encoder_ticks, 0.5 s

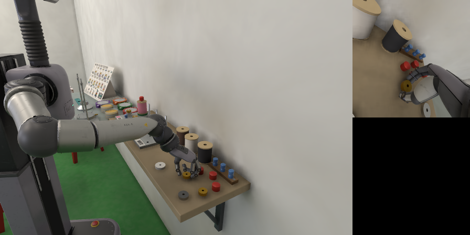R joints 82 62 87 99 -128 -59 62, 567 -245 18, 0 0 -100, 98 -21 0, 31, tips 12 17 105, 20 61 105, 5 60 105, -8 34 55. Torso joints 760. Base. Camera 491 -835 462, 7 92 -38, 100 -7 -1
2977,2749,3035,3180,587,1371,2756,31,12,17,105,20,61,105,5,60,105,-8,34,55,760,0,0,2048

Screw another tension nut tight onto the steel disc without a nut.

2974,2748,3034,3178,584,1375,2758,21,13,20,104,20,53,106,5,58,105,-8,34,55,760,0,0,2048
